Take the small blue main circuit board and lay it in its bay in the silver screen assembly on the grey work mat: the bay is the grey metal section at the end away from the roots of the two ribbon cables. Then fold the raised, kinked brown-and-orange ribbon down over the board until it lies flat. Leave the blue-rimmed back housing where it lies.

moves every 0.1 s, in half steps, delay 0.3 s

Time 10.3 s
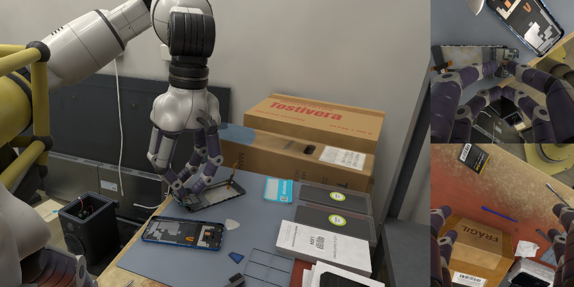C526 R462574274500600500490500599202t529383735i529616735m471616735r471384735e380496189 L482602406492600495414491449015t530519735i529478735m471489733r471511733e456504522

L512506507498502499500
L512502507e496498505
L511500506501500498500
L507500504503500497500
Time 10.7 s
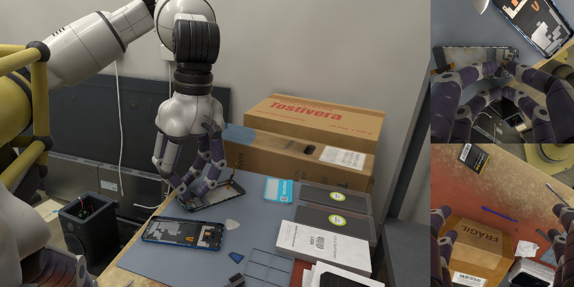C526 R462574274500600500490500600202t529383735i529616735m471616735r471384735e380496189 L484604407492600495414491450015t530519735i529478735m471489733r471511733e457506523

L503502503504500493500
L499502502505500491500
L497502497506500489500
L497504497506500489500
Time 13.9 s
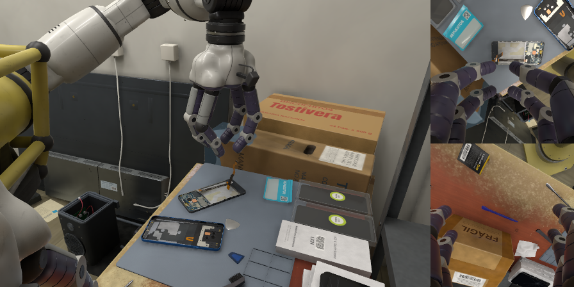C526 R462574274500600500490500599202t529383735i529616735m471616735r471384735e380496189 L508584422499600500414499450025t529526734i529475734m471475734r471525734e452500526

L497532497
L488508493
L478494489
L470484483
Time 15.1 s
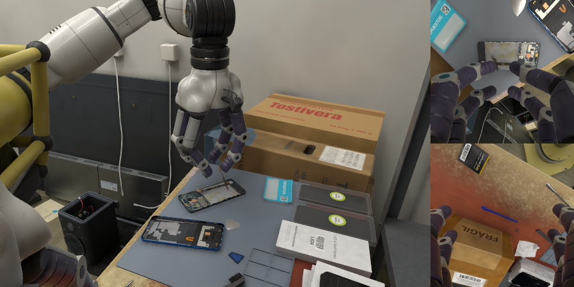C526 R462574274500600500490500599202t529383735i529616735m471616735r471384735e380495189 L496592415501600501414501449025t529526734i529475734m471475734r471525734e452499524

L468522482
L471526484
L476530485e505502491
L482528488
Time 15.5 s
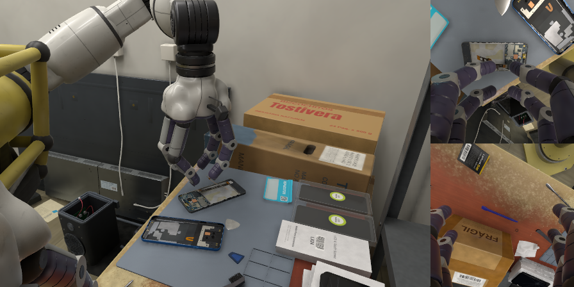C526 R462574274500600500490500599202t529383735i529616735m471616735r471384735e380495189 L490596411501600501414501449025t529526734i529475734m471475734r471525734e453499523

L486524491
L493518496
L496514499
L496510499
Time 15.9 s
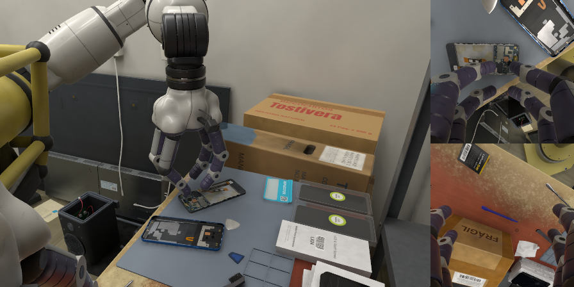C526 R462574274500600500490500600202t529383735i529616735m471616735r471384735e380496190 L485602408500600501414501449025t529526734i529475735m471475734r471525734e455499520

L497508500
L498504499
hold
hold
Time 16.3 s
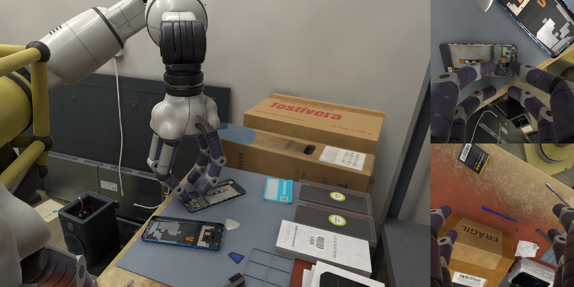C526 R462574274500600500490500600202t529383735i529616735m471616735r471384735e380496189 L484604408500600500414500449025t529526734i529475734m471475734r471525734e455500520

L500502500
L500500500t500506500i500493500m500493500r500507500
L500492500t500518500i500478500m500481500r500519500
L500480500t500529500i500462499m500470500r500530500
L500460500t500530500i500467500m500468500r500532500
L500442500i500481500m500478500r500522500e484474497
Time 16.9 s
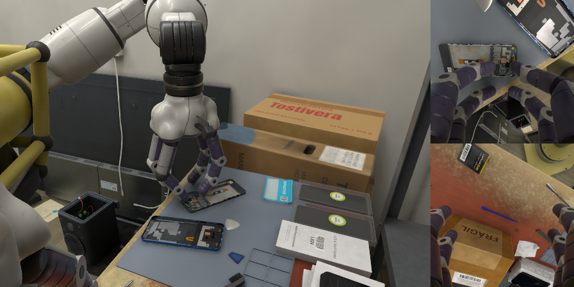C526 R462574274500600500490500600202t529383735i529616735m471616735r471384735e380496189 L484604408500600500414500449039t529533734i529468734m471469734r471531734e455500520

L501424498r500511500e480466496
L501416498e480466496
L500418500e481468495
L500424500e482472493
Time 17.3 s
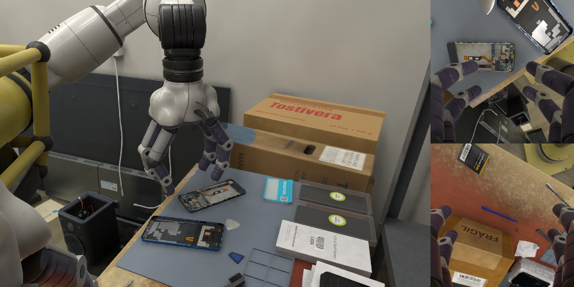C526 R462574274500600500490500599202t529383735i529616735m471616735r471384735e380495190 L484592408500600500414500449099t529562734i529437734m471438735r471562735e452496521

L500438500e485478493
L502454501e491484492
L500476500e495490493
hold
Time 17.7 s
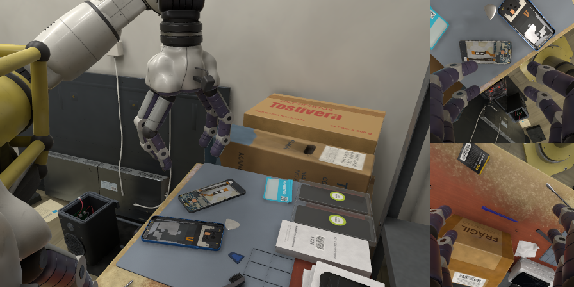C526 R462574274500600500490500600202t529383735i529616735m471616735r471384735e380495190 L484578408500600500414500449099t529562734i529437734m471437735r471562735e449491521

hold
hold
hold
hold
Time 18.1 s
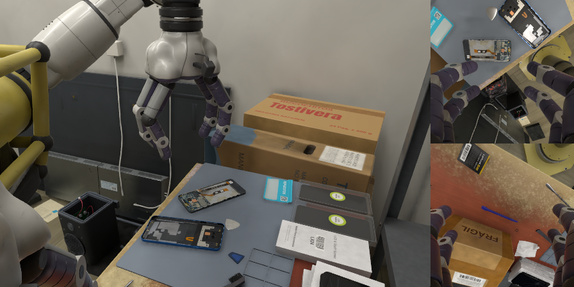C526 R462574274500600500490500600202t529383735i529616735m471616735r471384735e380496190 L484573408500600500414500449099t529562734i529437734m471437735r471562735e447489520

hold
hold
hold
hold
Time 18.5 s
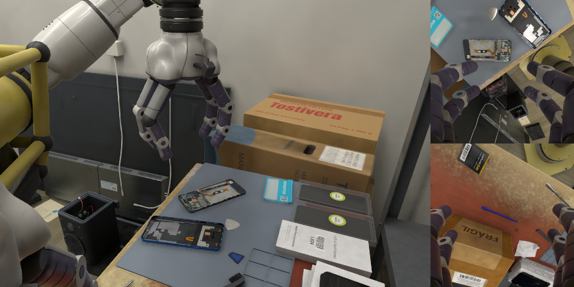C526 R462574274500600500490500599202t529383735i529616735m471616735r471384735e380496190 L484573408500600500414500449099t529562734i529437734m471437735r471562735e447489520

hold
hold
hold
hold
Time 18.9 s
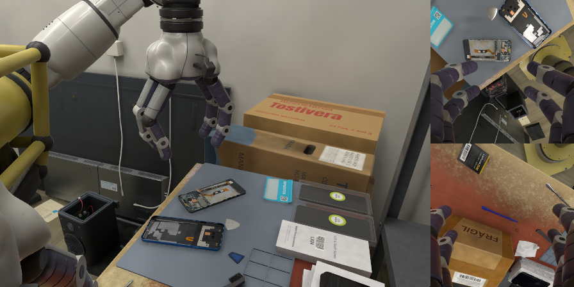C526 R462574274500600500490500600202t529383735i529616735m471616735r471384735e380496190 L484573408500600500414500449099t529562734i529437734m471437735r471562735e447489520

done
